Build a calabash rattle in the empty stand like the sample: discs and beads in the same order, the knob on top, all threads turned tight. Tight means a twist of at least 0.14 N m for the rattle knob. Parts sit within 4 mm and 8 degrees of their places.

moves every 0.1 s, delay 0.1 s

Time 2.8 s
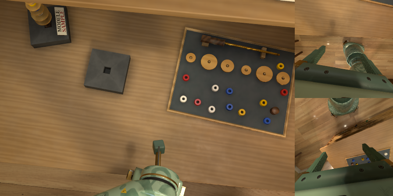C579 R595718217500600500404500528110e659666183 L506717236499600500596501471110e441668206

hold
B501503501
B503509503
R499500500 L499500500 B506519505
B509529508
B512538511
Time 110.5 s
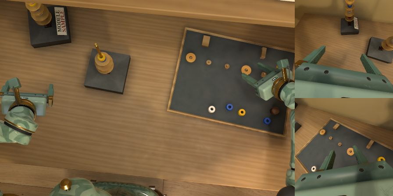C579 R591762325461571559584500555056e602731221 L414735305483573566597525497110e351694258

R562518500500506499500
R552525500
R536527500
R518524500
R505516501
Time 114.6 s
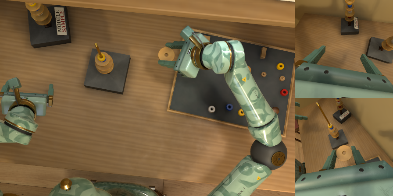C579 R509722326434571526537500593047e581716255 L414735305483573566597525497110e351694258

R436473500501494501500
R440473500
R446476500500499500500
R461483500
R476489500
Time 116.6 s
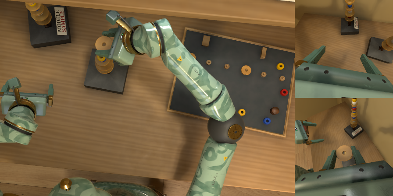C579 R468708329433571520529500596047e550703271 L414735305483573566597525497110e351694258

R490505503
R495506501
R498506499
R500508499
R501511499
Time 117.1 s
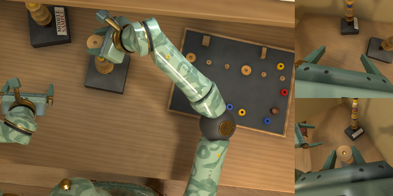C579 R463711330433571521529500596047e546704273 L414735305483573566597525497110e351694258

R500518499
R500525499
R500533500
R501539500
R500538499
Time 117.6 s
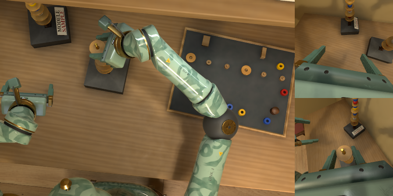C579 R463722330433571521529500596047e549711274 L414735305483573566597525497110e351694258

R500531499
R500522499
R501515499
R500508499
R500504499
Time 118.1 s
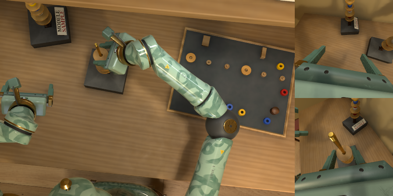C579 R463737330433571521529500596047e553720274 L414735305483573566597525497110e351694258

hold
hold
R500499500
hold
R500499499500500500510
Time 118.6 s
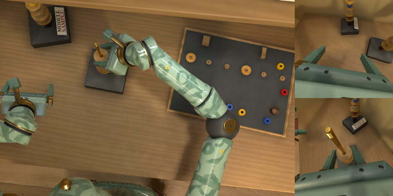C579 R463739330433571521529500596047e553721274 L414735305483573566597525497110e351694258

R500499499500500500509
hold
hold
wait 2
R502499499
R512496496
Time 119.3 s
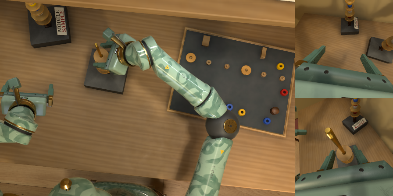C579 R463739330433571521529500596056e553721274 L414735305483573566597525497110e351694258

R525493491500500500481
R543494486
R556498482500499500500
R562507481
R562515480500498500500
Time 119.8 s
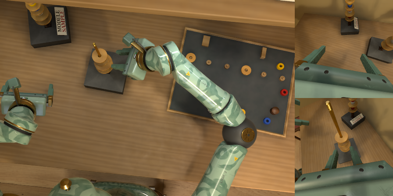C579 R479737325433571521529500596037e567722267 L414735305483573566597525497110e351694258

R562520480500497500500
R562521480499497500500
R562520480499497500500
R562520480500497499500
R562520480500496499500
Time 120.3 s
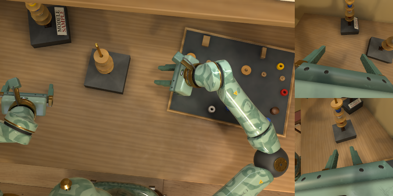C579 R512746315431570518526500597037e589729247 L414735305483573566597525497110e351694258

R562520480499496500500
R563520480499497500500
R563520480500497500500
R563520480500497499500
R562520480499497499500
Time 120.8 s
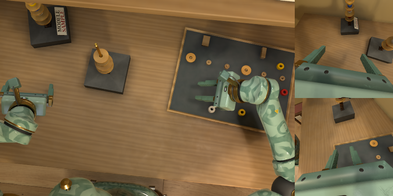C579 R545757305430570515520499598037e600731227 L414735305483573566597525497110e351694258

R562521480
R561522481500498500500
R553527484
R542531487
R525529492
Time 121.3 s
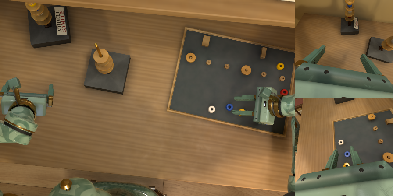C579 R576768295430570513517499599037e603731216 L414735305483573566597525497110e351694258

R511522496
R502512499
hold
hold
hold
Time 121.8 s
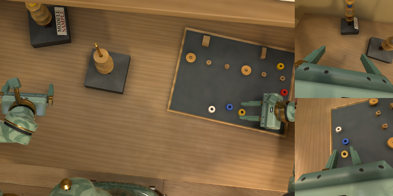C579 R583778293430570512517500599037e603733216 L414735305483573566597525497110e351694258

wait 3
R499499500
hold
R500499500
hold
hold
R500503498
R500507497499499499500
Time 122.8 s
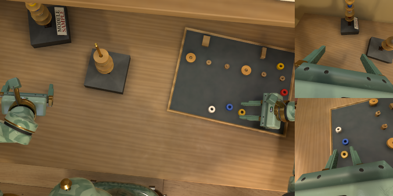C579 R583778293430570512517500599037e603733216 L414735305483573566597525497110e351694258

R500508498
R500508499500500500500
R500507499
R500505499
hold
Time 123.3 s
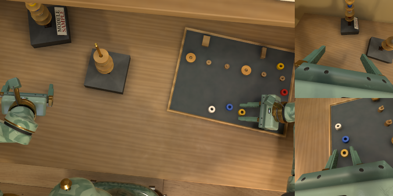C579 R583782292430571511516500599037e603734216 L414735305483573566597525497110e351694258

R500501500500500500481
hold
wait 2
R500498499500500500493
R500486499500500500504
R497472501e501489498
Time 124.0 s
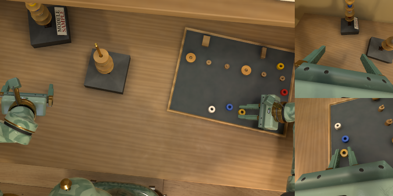C579 R583782293430571511516500599024e602734216 L414735305483573566597525497110e351694258

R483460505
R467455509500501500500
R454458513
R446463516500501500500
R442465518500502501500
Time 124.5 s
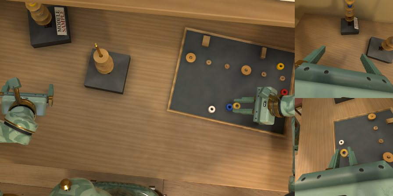C579 R571763296431571512517500599024e603729217 L414735305483573566597525497110e351694258

R441465518500503501500
R441465518501503501500
R441466518501503501500
R442466518500503501500
R442466518500503501500e480487538
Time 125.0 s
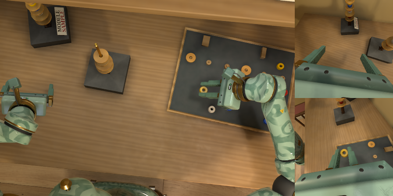C579 R540745306431571515521500598024e598728231 L414735305483573566597525497110e351694258

R441466518501503500500
R441465518501503500500
R442466518500503501500
R442466518500503501500
R442466518
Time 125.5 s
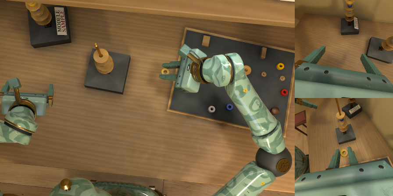C579 R509727316432571518526501597024e584719252 L414735305483573566597525497110e351694258

R443466518501502500500
R446468517
R451471515
R464479511
R478487508
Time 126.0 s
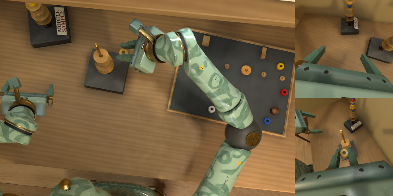C579 R480711325433572519528501596024e560706268 L414735305483573566597525497110e351694258

R491494504
hold
R501499500
hold
R499499500
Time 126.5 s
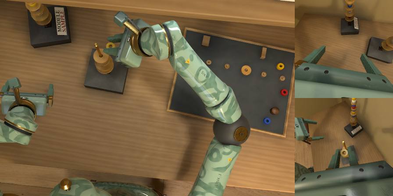C579 R474707327433571520529500596024e554704270 L414735305483573566597525497110e351694258

R492500502
R484500505
R479500506
R479500506
R483500505
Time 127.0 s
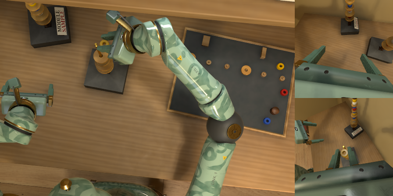C579 R468707329433571520528500596024e549703271 L414735305483573566597525497110e351694258

R489501503
R495503501
R499505500
R500507499
R500511499
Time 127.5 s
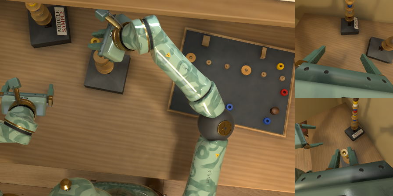C579 R463709331433571520529500596024e545703273 L414735305483573566597525497110e351694258

R501517499
R501523499
R500532499
R500538500
R500536499
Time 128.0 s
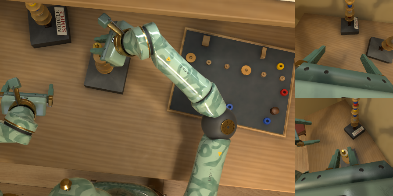C579 R463720330433571520529500596024e548710274 L414735305483573566597525497110e351694258

R500529499
R500520499
R500514499
R500508499
R500504500
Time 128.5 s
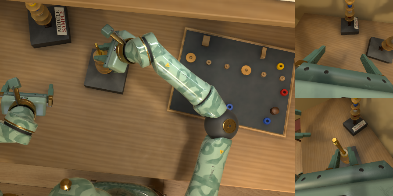C579 R463734330433571520529500596024e552719274 L414735305483573566597525497110e351694258

hold
hold
hold
R500499499500500500513
hold
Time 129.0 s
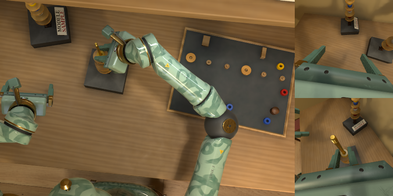C579 R463735331433571520529500596029e552720274 L414735305483573566597525497110e351694258

hold
hold
R507497497
R519494494
R536494489
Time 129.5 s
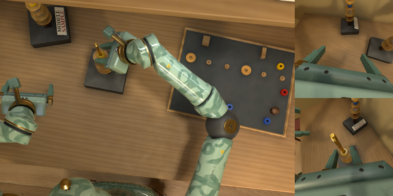C579 R465735330433571520529500596037e553719274 L414735306483573566597525497110e351694258

R552498484
R562506481500499500500
R564516480500498500500
R563522480500497500500
R563525480499497500500
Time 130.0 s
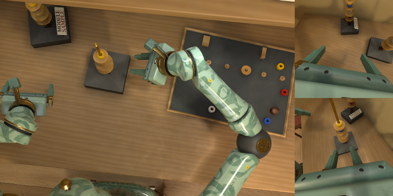C579 R493738321432571520528499596037e574723262 L414735305483573566597525497110e351694258

R563525479499497500500
R563525479499496500500
R563525480500496499500
R563525481500496499500
R563525480
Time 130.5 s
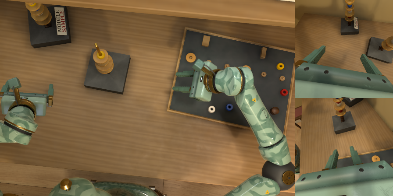C579 R527751311431571516522499598037e593730241 L414735305483573566597525497110e351694258

R563525480499497500500
R564525480499497500500
R563525480500497499500
R558528481500498499500
R549533484
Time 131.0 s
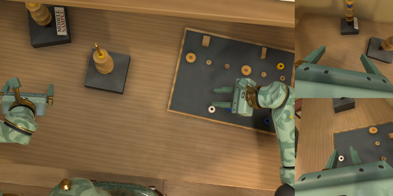C579 R559764301430571513517499598037e601732223 L414735305483573566597525497110e351694258

R535534489
R518528494
R506517498
hold
R500501500
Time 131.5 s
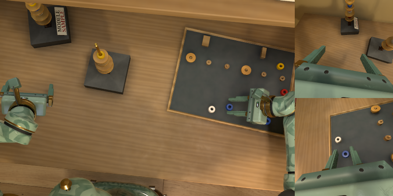C579 R572778297430571512517500599037e602734218 L414735305483573566597525497110e351694258

hold
hold
R500504500
R499509501500499500500
R500511501
R500509500
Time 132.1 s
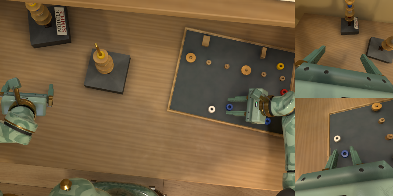C579 R572780297430571511516500599037e602735219 L414735305483573566597525497110e351694258

R500506499
R500503499500500500481
hold
hold
hold
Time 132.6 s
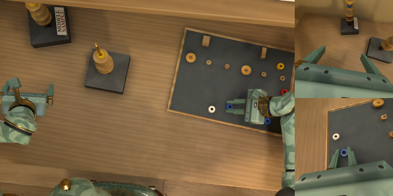C579 R572783297430571511516500599022e602735219 L414735305483573566597525497110e351694258

R499497500
R499485500
R496470500
R482458504500501500500
R467453509e499488508
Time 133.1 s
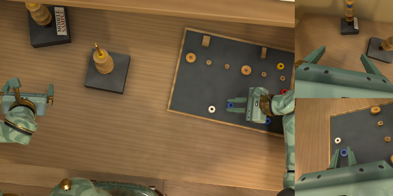C579 R570774298430571512516500599022e602734219 L414735305483573566597525497110e351694258

R453455514500501500500
R444459516500502501500
R441462517500503501500
R441462517500503501500
R441461517501503500500
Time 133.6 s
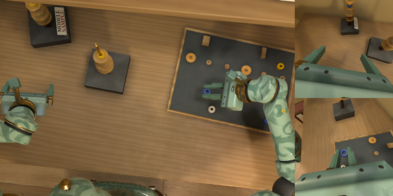C579 R544752306431571514520501598022e599730228 L414735305483573566597525497110e351694258

R441462517501503500500
R441462517500503501500
R441462517500503501500e473482538
R442462517501504501500
R442461517
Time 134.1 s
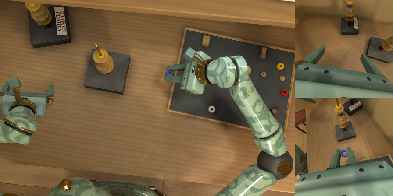C579 R512732315432571517525500597022e588724248 L414735306483573566597525497110e351694258

R441462517500503500500
R442463517
R445464516
R451467515501501501500
R464476511
